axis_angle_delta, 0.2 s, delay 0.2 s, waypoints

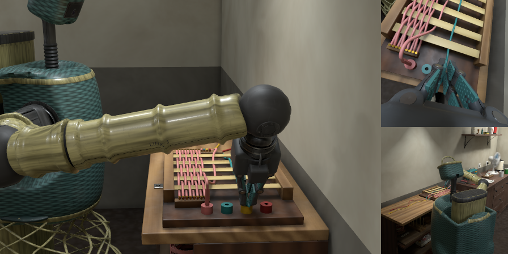R 773 -452 65, -19 52 -83, 94 35 0, 7. Base. Camera 925 -1334 432, -28 92 -26, 96 29 0

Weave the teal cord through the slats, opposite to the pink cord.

position: 0.0 -0.2 -0.2; rotation: 0.95 0.30 -0.11 0.4; gripper: 0.0
base: 0.0 0.0 0.0
